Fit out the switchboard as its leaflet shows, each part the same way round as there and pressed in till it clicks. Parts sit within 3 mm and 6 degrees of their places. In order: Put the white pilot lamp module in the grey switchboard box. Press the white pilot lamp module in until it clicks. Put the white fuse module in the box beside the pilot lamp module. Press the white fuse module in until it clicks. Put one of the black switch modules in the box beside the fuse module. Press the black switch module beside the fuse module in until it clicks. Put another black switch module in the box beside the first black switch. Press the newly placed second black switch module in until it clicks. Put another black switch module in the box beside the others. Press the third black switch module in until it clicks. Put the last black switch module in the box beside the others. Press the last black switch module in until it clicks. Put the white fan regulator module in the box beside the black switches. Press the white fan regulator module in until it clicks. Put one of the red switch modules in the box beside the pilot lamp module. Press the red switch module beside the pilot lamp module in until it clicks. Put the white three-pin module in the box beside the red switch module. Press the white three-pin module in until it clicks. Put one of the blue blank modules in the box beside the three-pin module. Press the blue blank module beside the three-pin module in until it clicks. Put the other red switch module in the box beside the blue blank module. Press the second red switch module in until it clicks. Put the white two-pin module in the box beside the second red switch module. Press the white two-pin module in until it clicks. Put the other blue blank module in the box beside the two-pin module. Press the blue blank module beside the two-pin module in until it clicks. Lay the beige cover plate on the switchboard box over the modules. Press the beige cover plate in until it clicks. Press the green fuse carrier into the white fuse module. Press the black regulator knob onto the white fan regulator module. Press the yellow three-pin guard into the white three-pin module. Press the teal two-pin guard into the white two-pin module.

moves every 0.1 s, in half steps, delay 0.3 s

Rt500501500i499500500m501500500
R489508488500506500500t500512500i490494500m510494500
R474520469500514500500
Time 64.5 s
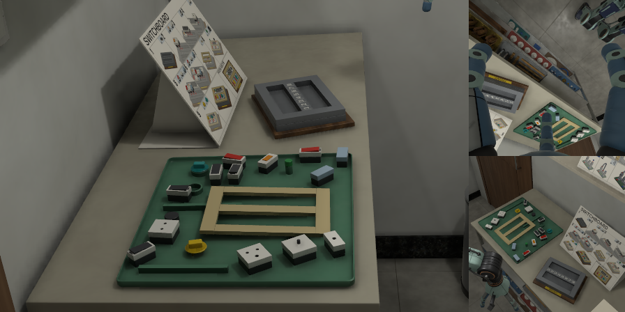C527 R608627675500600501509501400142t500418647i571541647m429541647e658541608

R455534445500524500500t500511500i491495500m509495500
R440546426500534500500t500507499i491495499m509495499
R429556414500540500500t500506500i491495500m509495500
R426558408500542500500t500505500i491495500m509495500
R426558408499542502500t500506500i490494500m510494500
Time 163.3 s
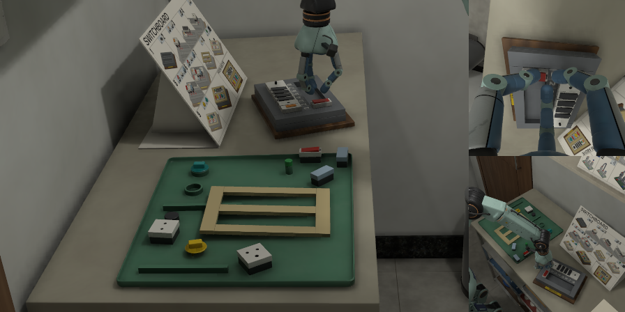C527 R528668662494600500402494518023t500478646i517510645m485509645e575555610

R462500376500456500500
R464500378500458500500
R464500378502458501500
R464500378500456503500
R462500376499456502500
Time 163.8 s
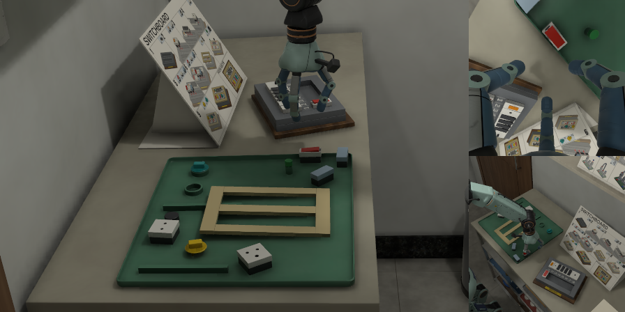C527 R518667629494600499403494477065t500459647i535520647m465520647e576548593

R461500378499456502500
R463500379499456502500
R462500376502456501500
R463500379502458501500
R461500378499456502500
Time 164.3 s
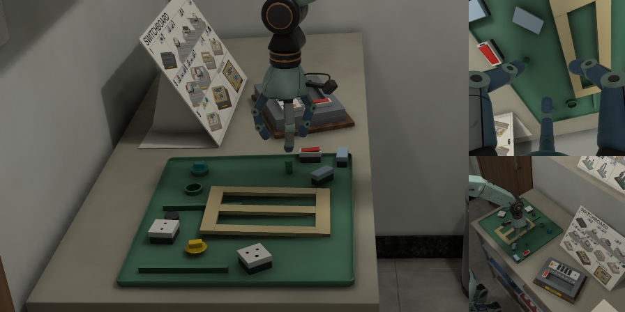C527 R507666595493600498421494439066t500459647i535520647m465521646e575546581

R463502379499456502500
R461502378500456503500
R460502376500456503500
R460506376500456503500
R464518383500460503500
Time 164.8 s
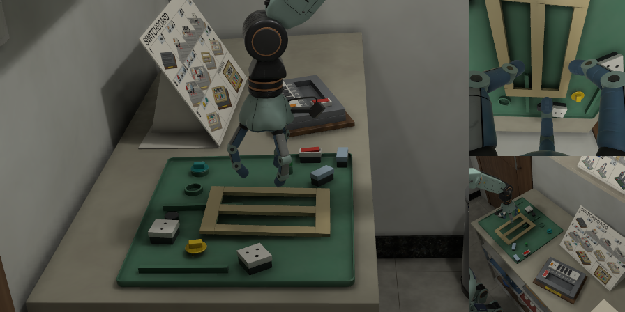C527 R497666561493600498452495412066t500459647i535520647m465521646e570549571

R468530392500462503500
R475540422499472502500
R486546456499484502500
R493534483
hold
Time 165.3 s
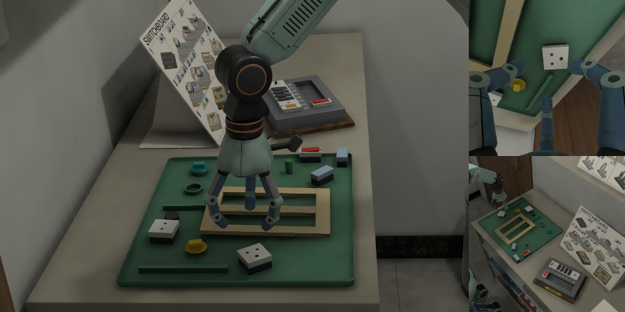C527 R488671530493600497489496401066t500459647i535520647m464521646e560557558

R499502502
hold
R500502500
R500508500
R499516502
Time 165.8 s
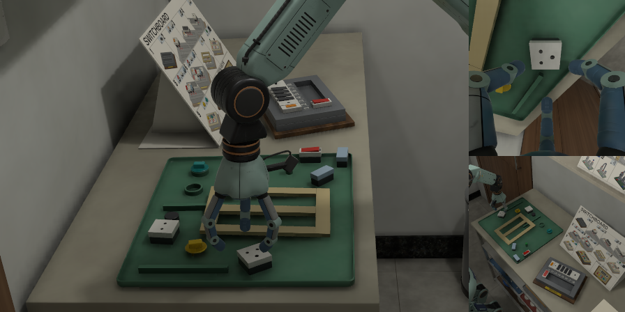C527 R486677526493600496493496400066t500459647i535520647m464521646e555562554

R499524504
R500530503
R500530500
R500526500t500503500i497499500m502499500
R500516500t500512500i489494500m510494500
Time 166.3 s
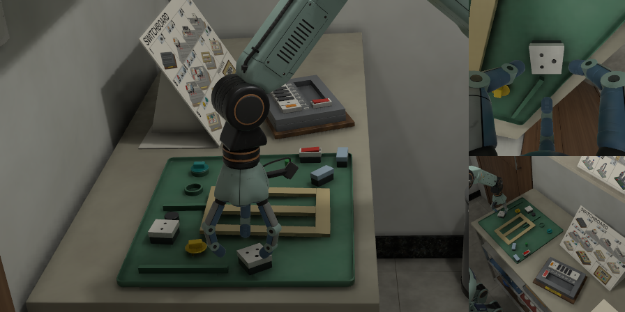C527 R486681527493600496493496400066t500459647i535520647m464521646e554563554

Rt500512500
Rt500507500i494496500m510494500
R500500500t500500499i500499499m504497500
Rt500503499i496496498m501499500
Rt500507498i491493497m504498498
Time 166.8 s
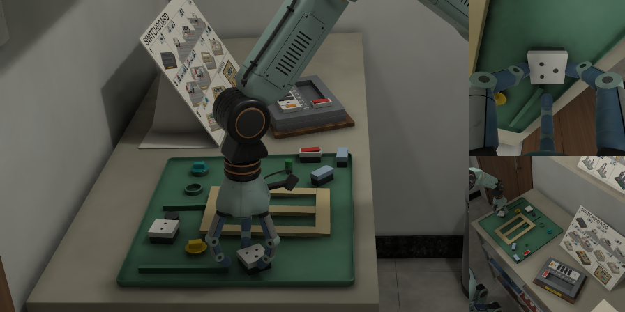C527 R486685526493600496493496400050t500467647i529518648m472516647e551566553

Rt500511497i487491496m508496497
Rt500512496i487490495m509495496
R500480500
R499454502t500511497i491488496
R504434522500506500500i492486496
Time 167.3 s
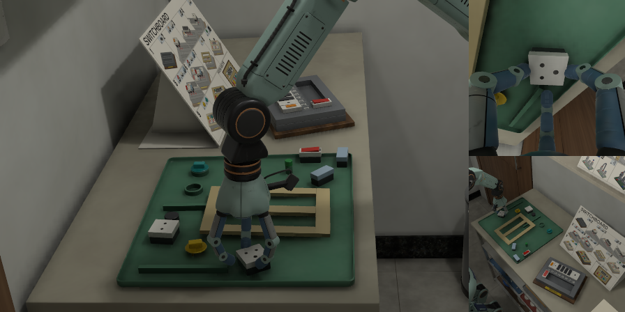C527 R486686526492600496493496400042t500468647i526519647m480512645e551566553

R515424553498516499500
R525438583500528497500
R529462606500536497500
R531484616501538496500
R532494621503540497500
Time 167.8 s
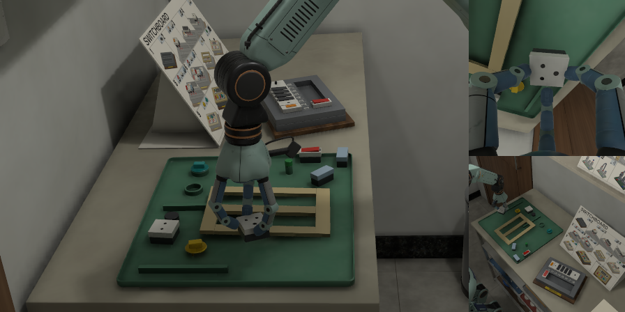C527 R488671534492600496484495401038t500469647i525520647m484509642e558558557

R532498621503540497500i492485496
R533500620503540497500
R535500621503540497500
R533500623501540498500
R533502620501540498500
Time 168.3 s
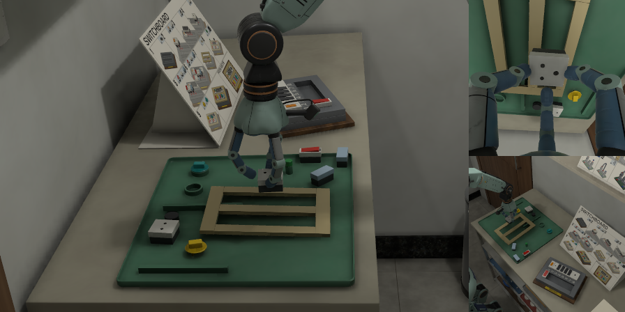C527 R497667567494600499450496414038t500469647i526519647m484509642e568550570

R533500623503542497500
R532500618504540498500
R532500621503540500500
R532500621503540500500
R533500623504540498500i492485496
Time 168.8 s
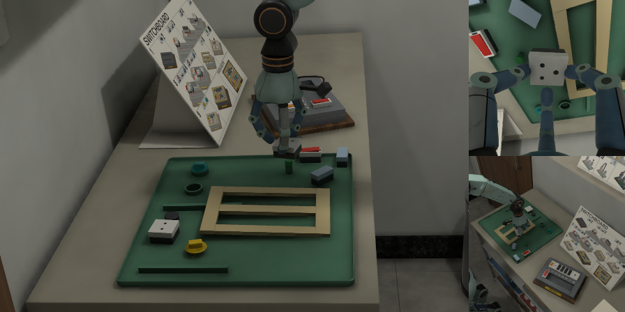C527 R506667600495600501421497439039t500469647i526519647m484509642e573548580

R532502621504540498500
R532502621503542500500
R532500621503542500500
R533500623504540501500
R532502621504538501500
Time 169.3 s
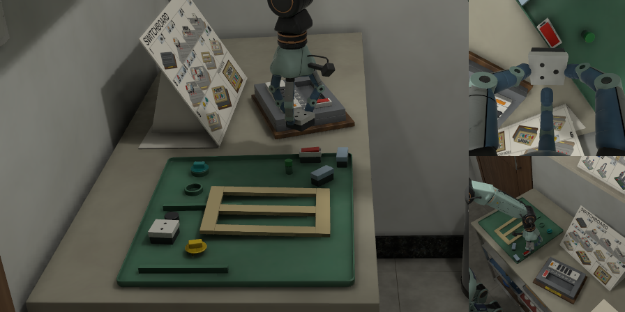C527 R516667633497600504404498473039t500469647i528518647m484509642e574549591

R532502618503540500500
R530504617504540501500
R530506611504536501500
R524512588504528501500
R515518559503520500500
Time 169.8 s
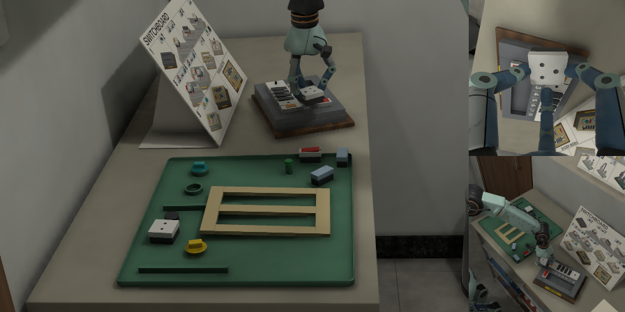C527 R525667666498600507401497512039t500469647i528518647m484509642e573555606

R508514531503510500500
R502506510
hold
hold
R500506500497500500500
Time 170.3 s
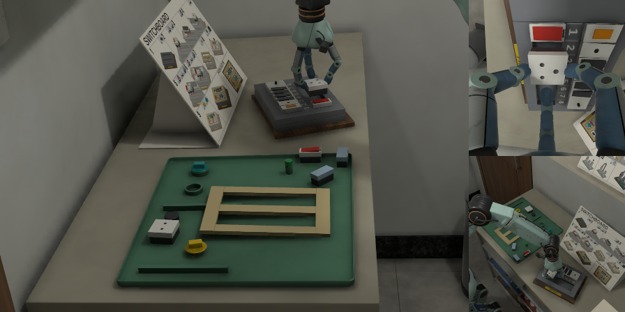C527 R530670684499600509405496530039t500469647i528518647m484509642e573562618

R500512503492500501500
R500518503492500501500
R500522500493500499500
R501522498493500499500
R500520500494500500500
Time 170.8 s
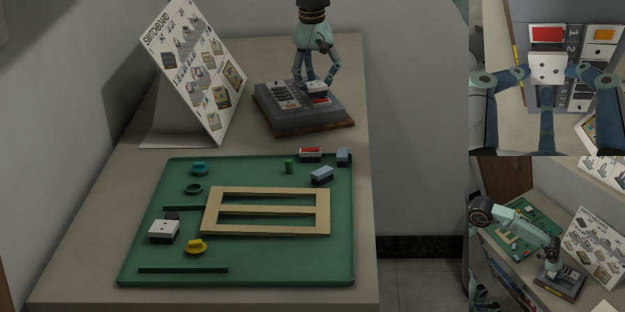C527 R530672684498600506405497530039t500469647i528518647m484509642e572563619

R501516498
R500510497503500500500
R500508497506500500500
R500508497507500501500t500508498i492491497
Rt500503499i497496499
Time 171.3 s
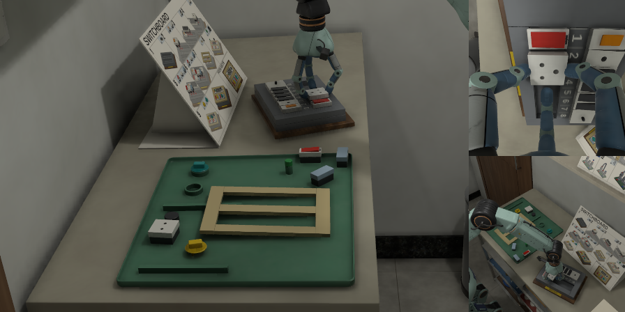C527 R530677684499600502405498531039t500469647i528518647m484509642e571566623

Rt500499500i501501500m499501500
R500504500t500497500i503501500m497502500
Rt500495500i505502500m495503501
Rt500488500i510504499m484509503
Rt500491499i508503499m484509503
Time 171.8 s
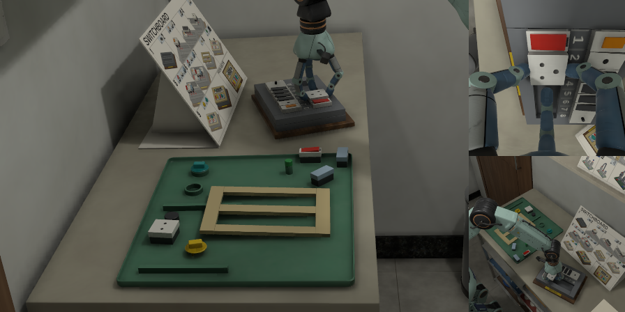C527 R530678684499600505405497530041t500467647i529519647m484509642e571566621

Rt500495500i504501500m486508503
Ri500499500
Rt500501500i499499500m496502501
R498498499m500500501
R500484497t500504499i495497499m505497499
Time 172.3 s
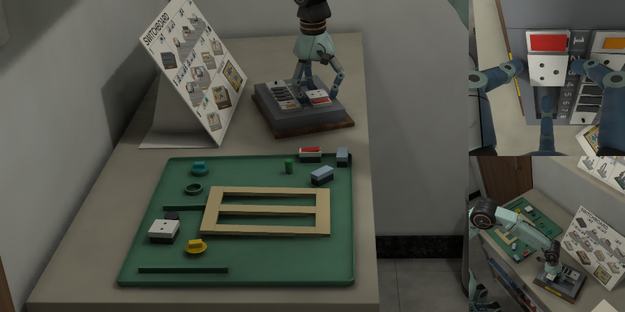C527 R530678684499600505405497531067t500457647i537522647m467519646e571566621

R500470494503500500500t500505500i496497500m504498500
R499470492507502501500t500512500i490494500m510494500
R501476490507502501500t500511500i490494500m509494500
R501488493t500512500i489494500m510494500
Rt500512500i489494500m509495500
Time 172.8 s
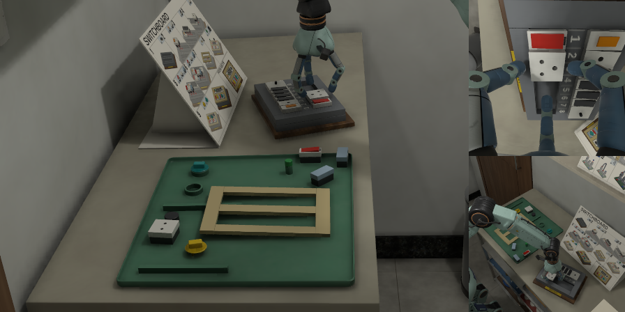C527 R530674683498600507405496531059t500461646i533519647m469518646e571564620

R500502500500500500500t500502500i497498499m503499499
Rt500505498i492496497m508496497
Rt500501500i498499500m501499500
Rt500505499i495497499m504497499
Rt500507499i493496498m506496498
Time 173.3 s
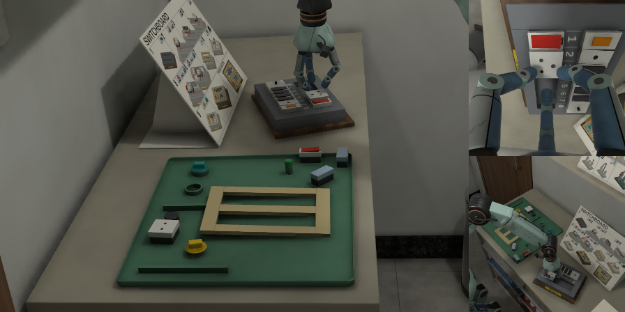C527 R530672682498600509405495531031t500476646i520512646m480512646e573561617

R500508503t500499500i500499500m500500501
R499516504t500502499i497498499m503499499
R499520504t500499501i502501501m498501501
R499520502i499500500m501500500
R500520497i500500501m499500501
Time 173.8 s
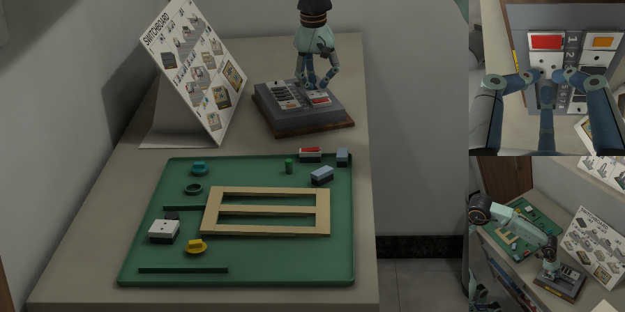C527 R530673682498600509405495531019t500481645i514508645m485508645e572561617

R500524497t500499501i502501501m498501501
R500528497
R500532497
R498532499
R498532499
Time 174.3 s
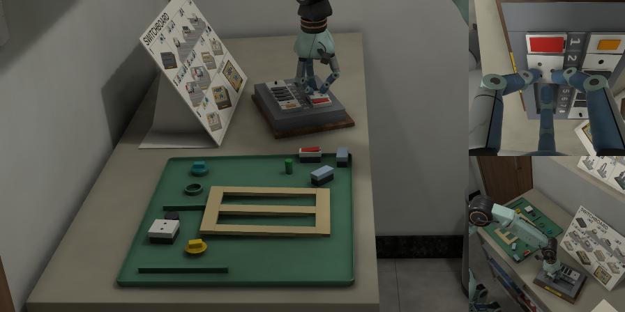C527 R530676682498599510405495531019t500482645i513508644m484509646e571563619

hold
hold
R498496499t500498502i498499501m504498499
R497470492500500500500t500500501i497498500m505497498
R494450455502492501500t500495501i502501500m499500499
R493448414502486501500t500485502i514508502m487508502
